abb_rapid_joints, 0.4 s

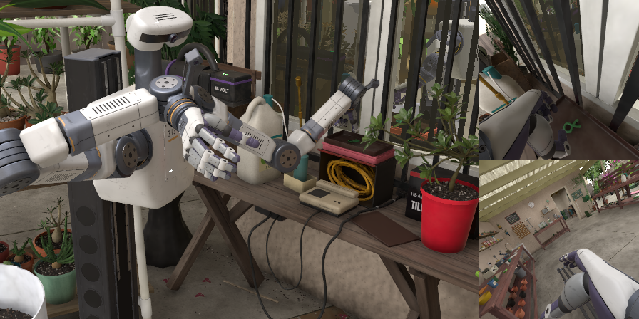R joints 11 105 26 138 -128 94 -27, 454 -406 547, 94 2 -35, 4 -100 7, 96, tips 15 -12 123, 21 106 124, 4 106 125, -13 107 122, -28 104 102. L joints 47 31 34 75 -45 -103 76, 442 739 243, 24 24 -94, 71 -70 0, 22, tips 17 -21 107, 17 -73 107, 6 -43 73, -10 -40 65, -22 -39 58. Torso joints 540. Base. Camera 783 -1313 897, -32 88 -35, 94 35 2
T_ROB_R: MoveAbsJ [11.2,105.3,26.0,138.4,-127.9,94.4,-26.6], vmax, fine, tool0;
T_ROB_R: g_MoveTo 96.0;
T_ROB_R: Set_thumb [14.9,-12.0,123.1];
T_ROB_R: Set_index [21.1,105.6,124.2];
T_ROB_R: Set_middle [3.9,106.3,125.3];
T_ROB_R: Set_ring [-12.6,106.7,121.6];
T_ROB_R: Set_little [-28.1,104.4,102.2];
T_ROB_L: MoveAbsJ [46.5,31.4,33.7,75.2,-44.6,-103.1,75.9], vmax, fine, tool0;
T_ROB_L: g_MoveTo 21.7;
T_ROB_L: Set_thumb [16.7,-21.3,106.6];
T_ROB_L: Set_index [16.7,-72.6,107.4];
T_ROB_L: Set_middle [6.3,-43.4,73.5];
T_ROB_L: Set_ring [-9.9,-40.4,64.7];
T_ROB_L: Set_little [-21.8,-39.5,57.8];
Set_torso [539.6];
Set_base [0.0,0.0,0.0];

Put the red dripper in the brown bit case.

T_ROB_R: MoveAbsJ [11.3,105.2,26.0,138.4,-128.0,94.5,-26.7], vmax, fine, tool0;
T_ROB_L: MoveAbsJ [47.0,31.3,33.1,77.1,-45.1,-105.0,74.5], vmax, fine, tool0;
T_ROB_L: g_MoveTo 21.1;
T_ROB_L: Set_thumb [16.6,-21.1,106.2];
T_ROB_L: Set_index [16.7,-71.6,107.4];
T_ROB_L: Set_middle [6.3,-43.5,73.6];
T_ROB_L: Set_ring [-9.9,-40.4,65.0];
T_ROB_L: Set_little [-20.8,-39.4,59.6];
Set_base [0.1,-0.2,0.0];
